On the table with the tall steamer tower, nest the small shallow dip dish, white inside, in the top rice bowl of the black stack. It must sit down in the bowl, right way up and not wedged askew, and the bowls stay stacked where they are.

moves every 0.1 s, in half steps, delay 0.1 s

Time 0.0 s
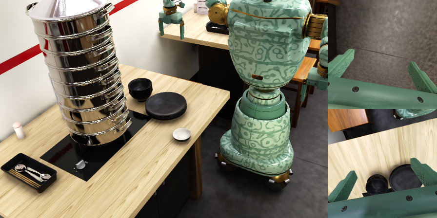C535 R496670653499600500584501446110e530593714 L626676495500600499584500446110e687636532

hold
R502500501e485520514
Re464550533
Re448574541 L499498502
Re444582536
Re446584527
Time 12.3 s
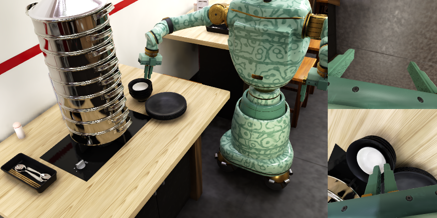C535 R460710623474596488589528535008e491672699 L626676495500600499584500446110e687637531

R526458512500500500540e497468515
R540446517500500500540
R549452521500500500536
R540468517
R521486508
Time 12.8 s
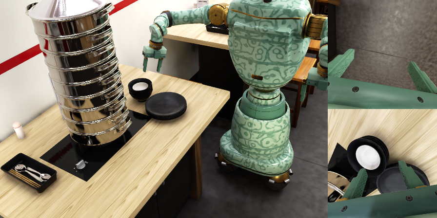C535 R469700627473596488589529534077e491659705 L626676495500600499584500446110e687637531

hold
hold
hold
hold
hold
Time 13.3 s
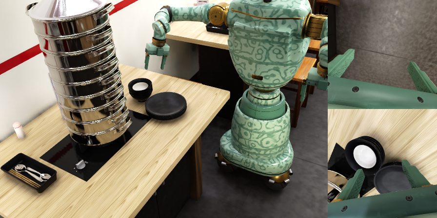C535 R470700627474596488589529534077e491658705 L626676495500600499584500446110e687637531

hold
hold
hold
hold
hold
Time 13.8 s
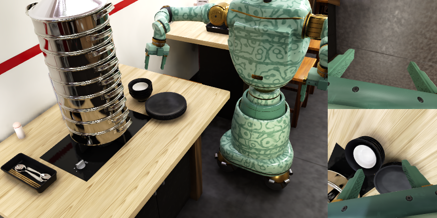C535 R470700627474596488589529534077e491658705 L626676495500600499584500446110e687637531

done
